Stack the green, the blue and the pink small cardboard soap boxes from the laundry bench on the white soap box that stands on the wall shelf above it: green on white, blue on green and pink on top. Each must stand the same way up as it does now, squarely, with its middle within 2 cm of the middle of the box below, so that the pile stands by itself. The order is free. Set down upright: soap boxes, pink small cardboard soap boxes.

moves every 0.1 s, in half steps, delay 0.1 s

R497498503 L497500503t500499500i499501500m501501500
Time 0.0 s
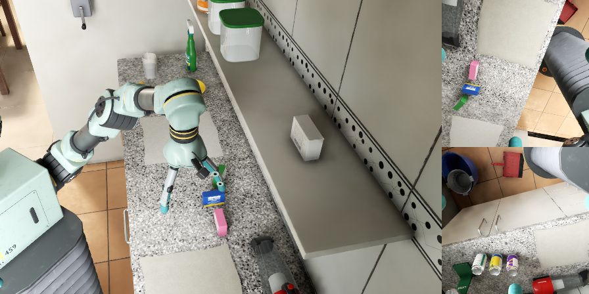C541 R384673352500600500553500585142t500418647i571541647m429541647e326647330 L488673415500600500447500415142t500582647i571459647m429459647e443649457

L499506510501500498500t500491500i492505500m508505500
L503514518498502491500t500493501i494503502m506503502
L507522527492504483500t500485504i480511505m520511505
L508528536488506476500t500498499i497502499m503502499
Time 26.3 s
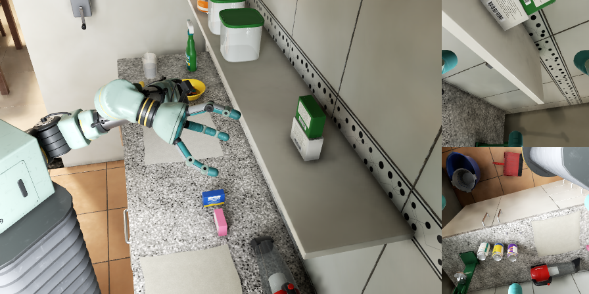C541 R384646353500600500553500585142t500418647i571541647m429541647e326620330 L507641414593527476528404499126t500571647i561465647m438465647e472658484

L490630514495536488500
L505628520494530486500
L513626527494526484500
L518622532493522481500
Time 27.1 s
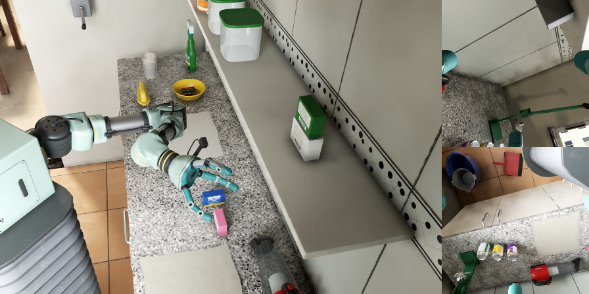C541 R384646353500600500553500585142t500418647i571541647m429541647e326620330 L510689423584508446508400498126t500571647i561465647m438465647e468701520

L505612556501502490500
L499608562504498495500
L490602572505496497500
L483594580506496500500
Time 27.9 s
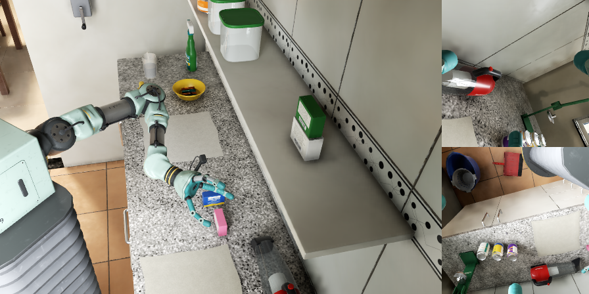C541 R385646353500600500553500585142t500418647i571541647m429541647e327620330 L508727451583507445504400494126t500571647i561465647m438465647e446703548

L484546612502520501500
L484540612502524501500
L487534611500526500500
L487530609500530500500
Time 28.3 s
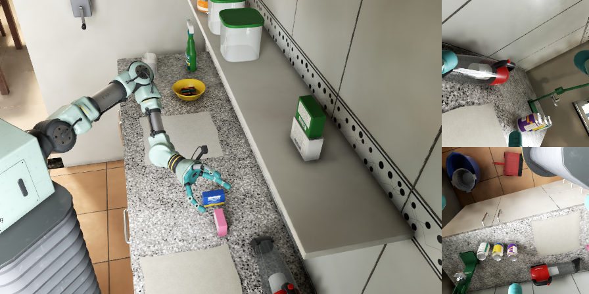C541 R385646353500600500553500585142t500418647i571541647m429541647e327620330 L505736473576508435504400492126t500571647i561465647m438465647e435686556

L489526611498534499500
L487524617496538501500
L488524619496540501500
L489522618494542500500
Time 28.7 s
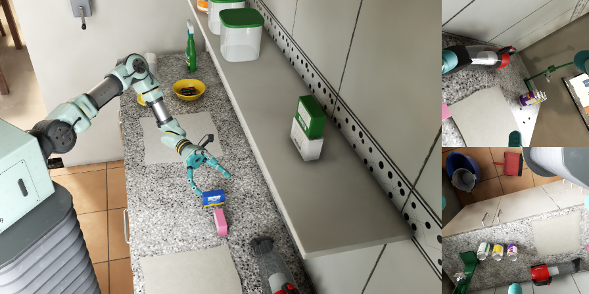C541 R385646353500600500553500585142t500418647i571541647m429541647e327620330 L503742494560507420502400493126t500571647i561465647m438465647e431679558

L491518610494540500500
L495514598493536502500
L497510582496532501500
L498506566496526501500
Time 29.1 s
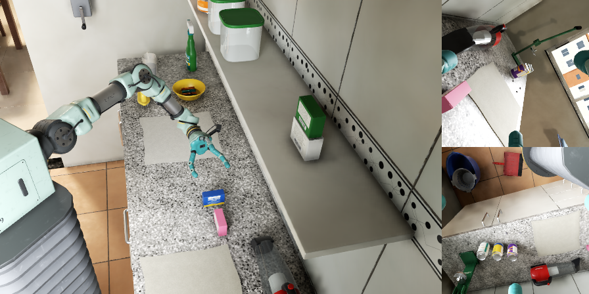C541 R385646353500600500553500585142t500418647i571541647m429541647e327620330 L502746515538504407501400496126t500571647i561465647m438465647e435687557

L498504551496522499500
L499502541496518499500
L498500529496512499500
hold
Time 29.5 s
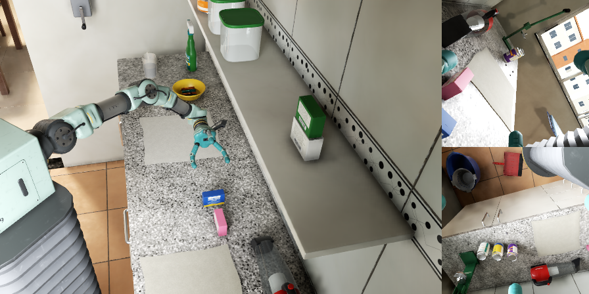C541 R385646353500600500553500585142t500418647i571541647m429541647e326620330 L501747525523502403501400498126t500571647i561465647m438465647e440703553

hold
hold
hold
hold
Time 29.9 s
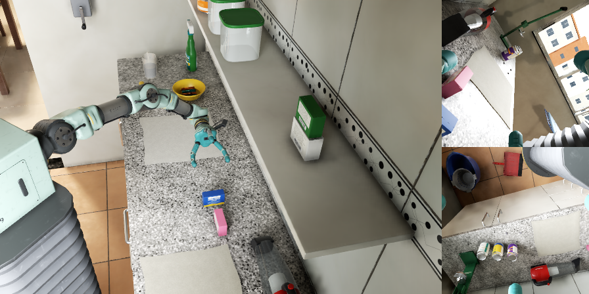C541 R385646353500600500553500585142t500418647i571541647m429541647e326620330 L501747526523502403501400498126t500571647i561465647m438465647e440704552

hold
L497494497
hold
L497494497
hold
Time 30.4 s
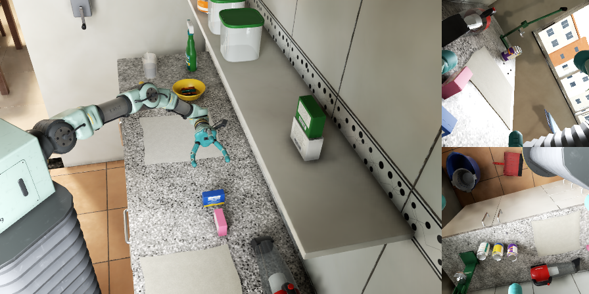C541 R385646353500600500553500585142t500418647i571541647m429541647e326620330 L501747525523502403501400498126t500571647i561465647m438465647e440704552

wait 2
R496506499e504506501 L496504499e501510498
R496520499e504520501 L496518499e501524498
R496538499e504538499 L496536499e501542498
R496550499e506552495 L498550499e503558497
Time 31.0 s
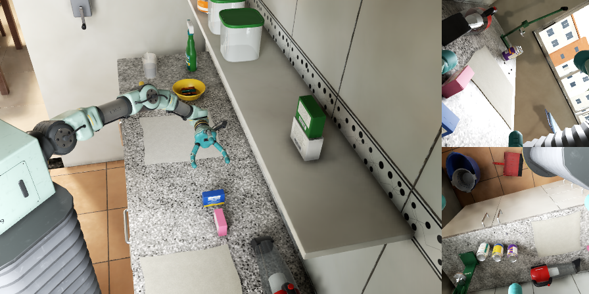C541 R385648353500600500553500585142t500418647i571541647m429541647e326621329 L501749525523502403501400498126t500571647i561465647m438465647e440705552

R496558499e506556493 L498556499e504564495
R496552499e503552497 L496550499e503558497
R496546499e504546501 L496542499e500550500
R494542500e503544503 L496540499e500546500
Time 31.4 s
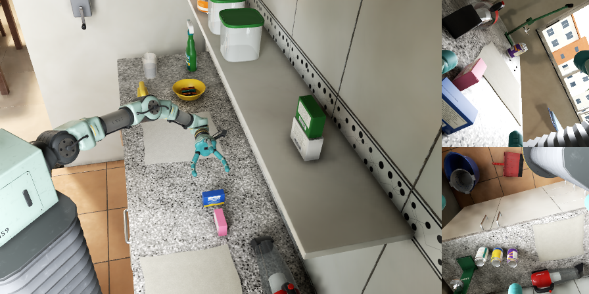C541 R385659353500600500553500585142t500418647i571541647m429541647e327631328 L501760525523502403501400499126t500571647i561465647m438465647e440716552

R494546500e504546501 L496544499e501550498
R496544499e504546501 L496542499e501550498
R496540499e505544504 L496538499e500546500
R496530499e502536513 L498528499e499534504
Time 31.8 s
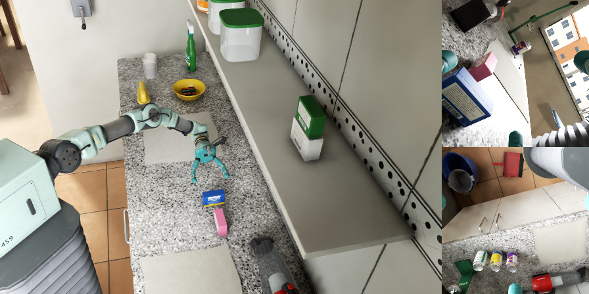C541 R385668353500600500553500585142t500418647i571541647m429541647e327640328 L501769525523502403500400499126t500571647i561465647m438465647e440725552

hold
L496500499
hold
R496500499
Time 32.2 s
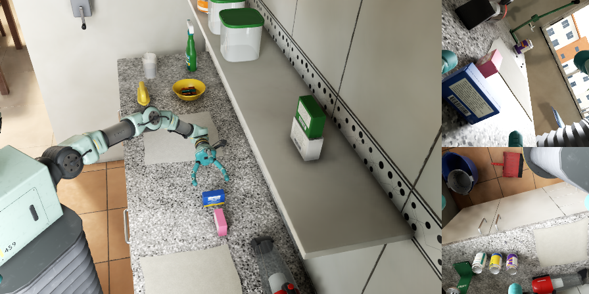C541 R385670353500600500553500585142t500418647i571541647m429541647e326645330 L501771526523502403500400499126t500571647i561465647m438465647e440728553

hold
hold
L499510487
L503520476
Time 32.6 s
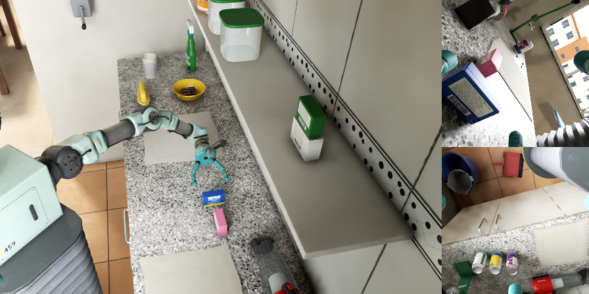C541 R385671353500600500553500585142t500418647i571541647m429541647e326645330 L501772525523502403501400498126t500571647i561465647m438465647e440728552

L505532462
L506534456
L506536456
L505530462
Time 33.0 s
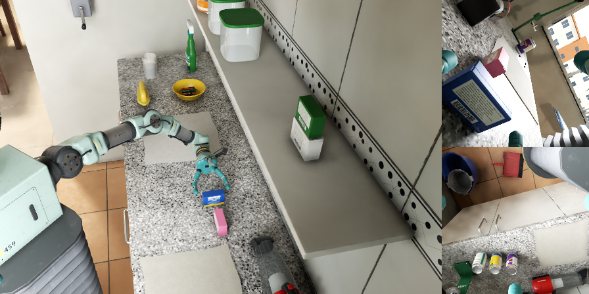C541 R385671353500600500553500585142t500418647i571541647m429541647e326645330 L503778518523501403501400499126t500571647i561465647m438465647e441731551

L504524472
L502518480
L499508489
L497502495
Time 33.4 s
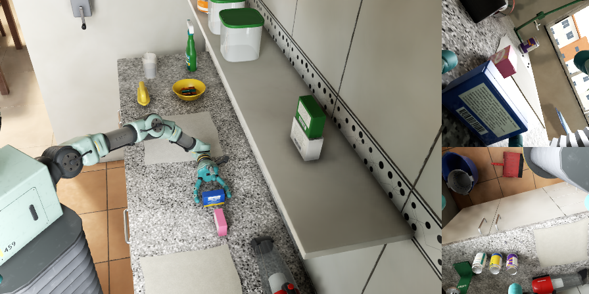C541 R385671353500600500553500585142t500418647i571541647m429541647e326645330 L504783513523501403500400499126t500571647i561465647m438465647e442735549

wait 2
Li488506501m512506501
hold
Li489506500m511506500
Li492505499m508505499
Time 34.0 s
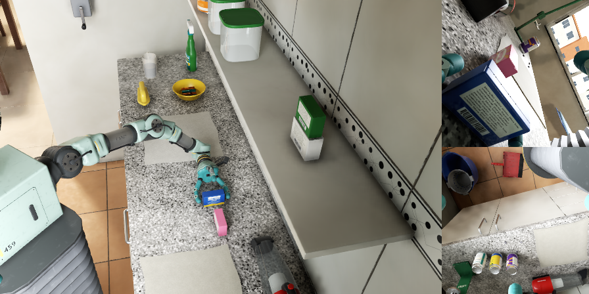C541 R385671353500600500553500585142t500418647i571541647m429541647e326645330 L504783513523502403501400499113t500571647i553469648m447469648e442735549

hold
hold
Li496502499m505503499
Li494503499m508503499
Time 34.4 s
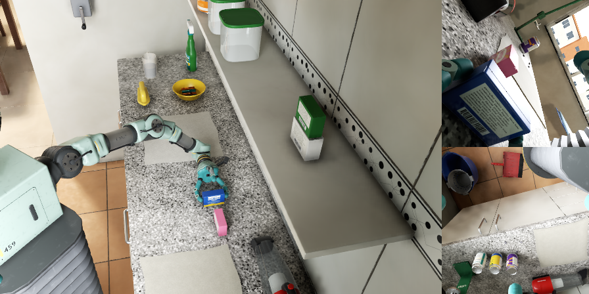C541 R385671353500600500553500585142t500418647i571541647m429541647e326645330 L504783513523502403501400499104t500571647i548473647m452473647e442735549

Li492503499m509504499
Li490503500m510503499
Li488503500m511502499
Li486502500m512501500
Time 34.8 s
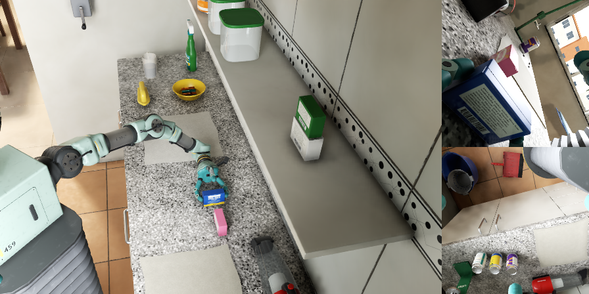C541 R385671353500600500553500585142t500418647i571541647m429541647e326645330 L504783513523502403501400499102t500571647i547474646m454475646e442735549

hold
R496494499 L497492497
R496484499e504486499 L497480497e500484500
R496466499e504468499 L496464499e500468500
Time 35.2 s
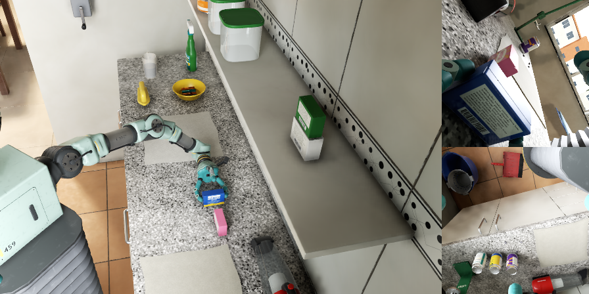C541 R385671353500600500553500585142t500418647i571541647m429541647e326645330 L504783513523502403501400499103t500571647i546474647m453474646e442735549

R496450499e504452501 L498446501e500452500
R494438498e502442509 L496436499e499442504
R494442498e502446507 L496440499e499446502
R496448499e504450501 L496446499e500452500
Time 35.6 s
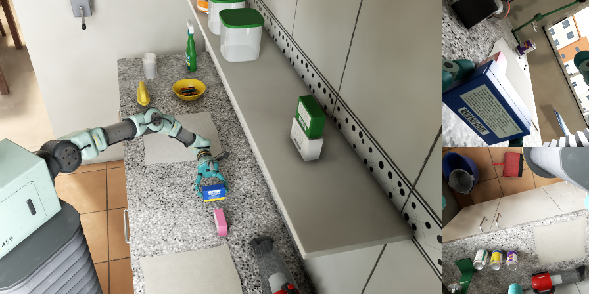C541 R385662353500600500553500585142t500418647i571541647m429541647e326637331 L504775513523502403501400498103t500571647i546474647m453473646e442726550

R496454499e505454497 L498452499e501458498
R496454499e504454499 L499452498e501456498
R496456499e504456499 L496454499e501458498
R496458499e505456497 L496456499e501460498
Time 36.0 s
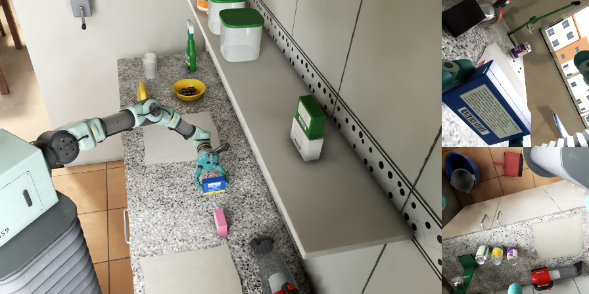C541 R385653353500600500553500585142t500418647i571541647m429541647e326628331 L504765513523502403501400498103t500571647i546474647m453473646e442717550

R496460499e504458493 L496458499e501464496
R494470498e505466489 L496470499e504474493
Re505482491 L496484499
hold
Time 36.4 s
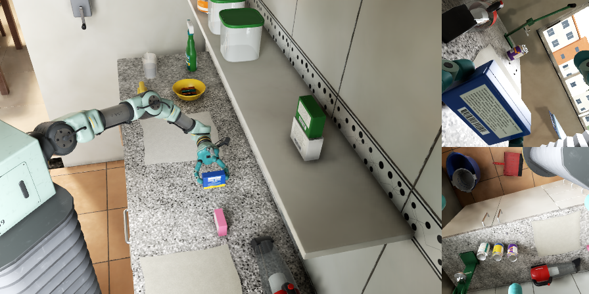C541 R385646353500600500553500585142t500418647i571541647m429541647e326620330 L504758513523502403501400498103t500571647i546474647m453473646e442710550

hold
hold
hold
R496496501 L496494491500494500500
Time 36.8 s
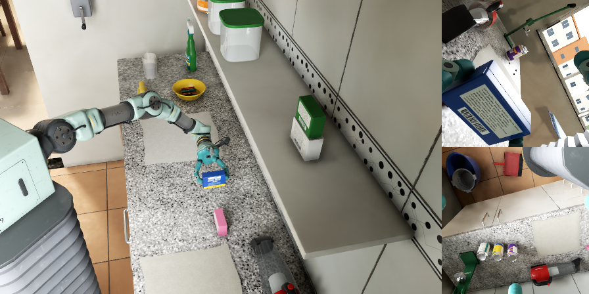C541 R385646353500600500553500585142t500418647i571541647m429541647e326620330 L504758513523502403501400498103t500571647i546474647m453473646e442710549

L496494478500490500500
L493496460498484499500
L493496446499478498500
L490498426497472497500
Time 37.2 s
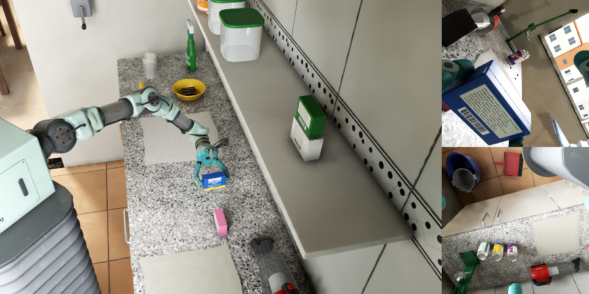C541 R385645353500600500553500585142t500418647i571541647m429541647e326619330 L504758510528501404501400499103t500571647i546474647m453473646e441706551

L490498412496466499500
L489498395496462499500
L488496384498460499500
L486496375499460498500
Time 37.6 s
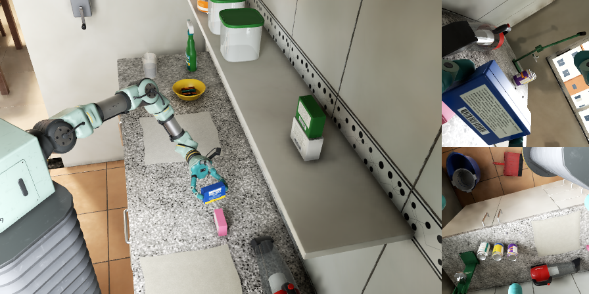C541 R385646353500600500553500585142t500418647i571541647m429541647e326619330 L504758494548498412499400502103t500571647i546474647m453473646e439699554

L487496371499462498500
L487492371501464498500
L487490371501466498500
L487484373501468498500
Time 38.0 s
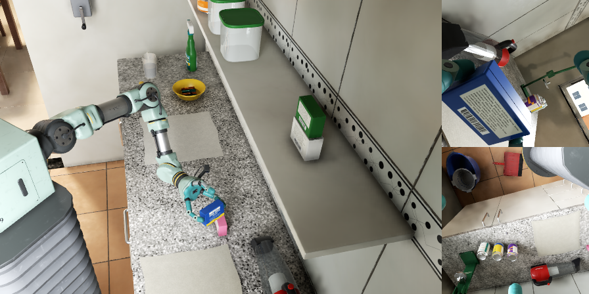C541 R385646353500600500553500585142t500418647i571541647m429541647e327619330 L503758471569496427498400503103t500571647i546474647m453473646e441705551

L489482374501468498500
L490474376502468501500e540596420
L490468376502468501500
L489458380502468501500
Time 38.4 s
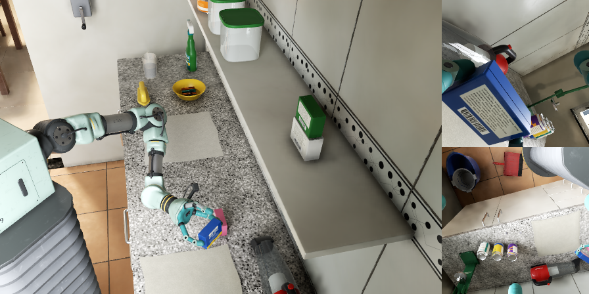C541 R385645353500600500553500585142t500418647i571541647m429541647e327619330 L501755447582496444497400503103t500571647i546474647m453473646e447721541

L488450384501466498500
L487434392500466500500
L489420401500466500500
L491404416500466500500e516564338
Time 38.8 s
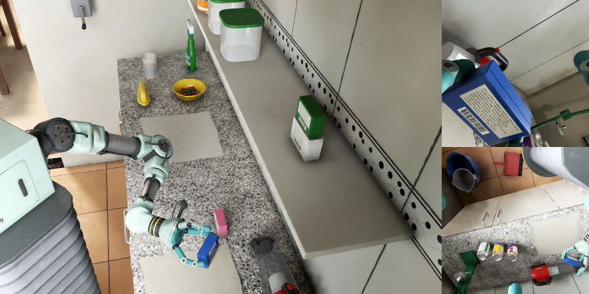C541 R385646353500600500553500585142t500418647i571541647m429541647e327619330 L500747426593496463496400501103t500571647i546474647m453473646e453741517

L493394431500466500500
L495384446500466500500
L497380460500468500500
L500376471501472498500
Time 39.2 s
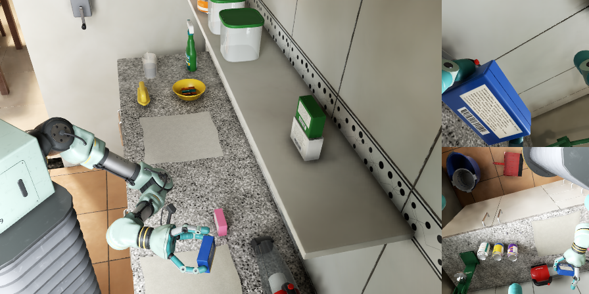C541 R385646352500600500553500585142t500418647i571541647m429541647e326619330 L499728412599497483497400501103t500571647i546474647m453473646e455751487

L501374482501474498500
L503372488500476500500
L506374493500478500500e518442393
L509374498498482499500
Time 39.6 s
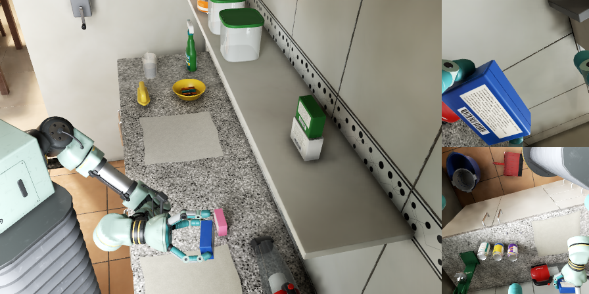C541 R384646352500600500553500585142t500418647i571541647m429541647e326619330 L500705408600497501497400499103t500571647i546474647m453473646e455748461

L510372503498484499500
L513372506498486499500
L515374506500488500500
L516374509500490500500
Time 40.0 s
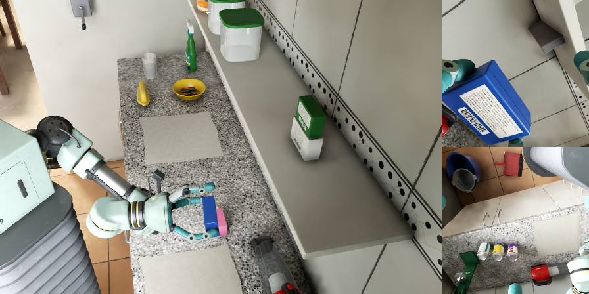C541 R384646352500600500553500585142t500418647i571541647m429541647e326619330 L502681407599498512498400500103t500571647i546474647m453473646e459734444

L518374509499492502500
L520374510499492502500
L523376513499494502500
L525376514500496500500e523388494
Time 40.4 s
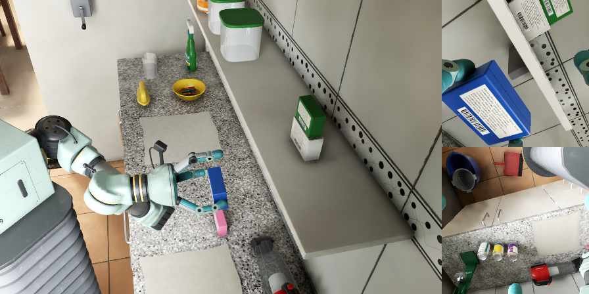C541 R384646352500600500553500585142t500418647i571541647m429541647e326619330 L506658409598499519499400499103t500571647i546474647m453473646e462716435

L527376514500496500500e520382502
L531378515
L532380518499498502500
L536384519498500501500
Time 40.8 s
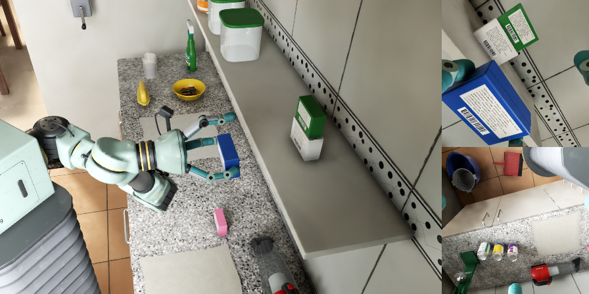C541 R384646352500600500553500585142t500418647i571541647m429541647e326619330 L511635410598500522500400499103t500571647i546474647m453473646e466694433

L537390517498500501500
L537404517
L537416517500502500500
L537434515
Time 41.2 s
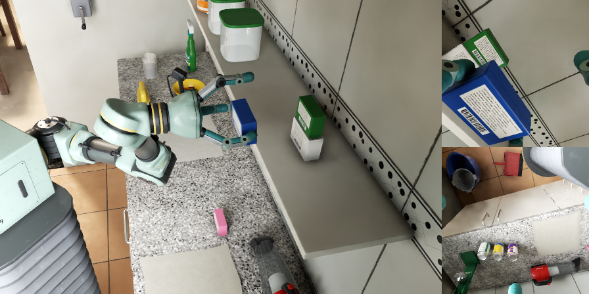C541 R384645352500600500553500585142t500418647i571541647m429541647e326619330 L519615413597502523502400500103t500571647i546474647m453473646e465673436

L537448515500502500500
L534464512
L528476512
L516488509
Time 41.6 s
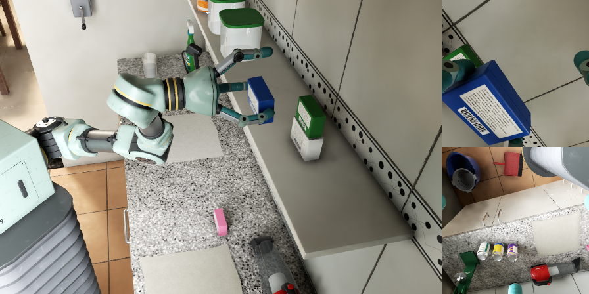C541 R384645352500600500553500585142t500418647i571541647m429541647e326619330 L526604415597502522502400500103t500571647i546474647m453473646e464661441

hold
hold
hold
hold
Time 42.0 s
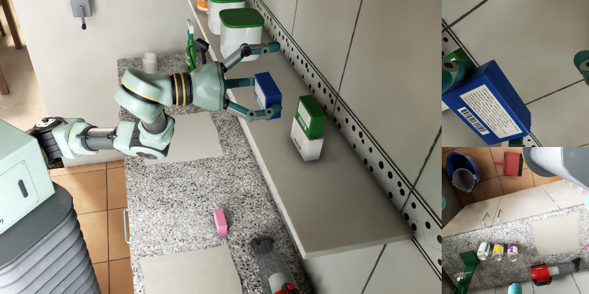C541 R384646352500600500553500585142t500418647i571541647m429541647e326619330 L528603416598502522502400500103t500571647i546474647m453473646e464659442

hold
L498498506
L498500506
L498500506
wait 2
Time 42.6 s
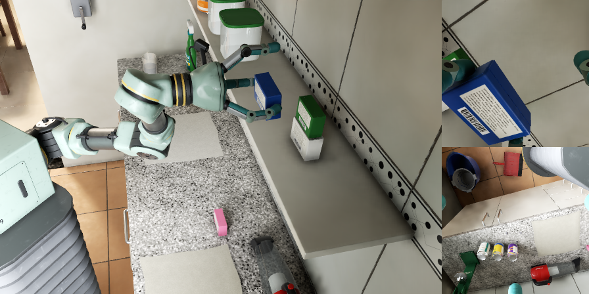C541 R384645352500600500553500585142t500418647i571541647m429541647e326619330 L529604416598502522502400500103t500571647i546474647m453473646e465660443

L511498512499500502500
L530500519499500504500
L550500529498500506500
L561502534496502507500
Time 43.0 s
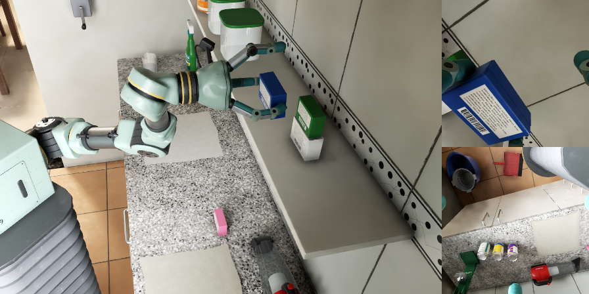C541 R384646352500600500553500585142t500418647i571541647m429541647e326619330 L532604417598504522504400500103t500571647i546474647m453473646e465659444

L568502538496502507500
L571504537496502507500
L565506533498502508500
L556506529498502506500
